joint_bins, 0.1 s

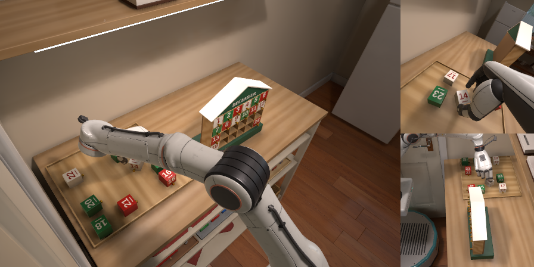R joints -24 36 77 -67 86 100, 740 132 77, 23 2 -97, 14 -99 2, 36, tips 21 27 177, 21 106 178, 9 62 105, -14 57 94, -30 56 84. Torso joints 448. Base. Camera 89 345 852, 55 -44 -71, -58 -81 6

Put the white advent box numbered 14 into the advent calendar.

125 139 112 119 154 139 68 128 128 128 128 128 128 128 128 128 128 128 128 128 128 128 128 128 128 128
